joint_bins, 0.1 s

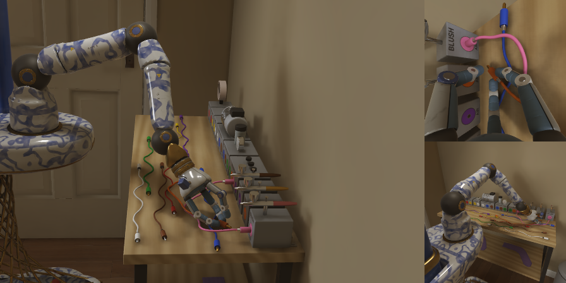R joints 0 65 -41 103 -19 -27 -121, 588 -366 16, 56 -52 -65, -47 45 -76, 22, tips 0 -32 146, 12 1 148, -13 3 148. Torso joints 532. Base. Camera 405 -1501 660, 13 93 -35, 99 -11 6

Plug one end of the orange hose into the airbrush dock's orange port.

128 128 128 128 128 128 128 47 128 128 128 128 128 128 126 133 129 128 128 128 128
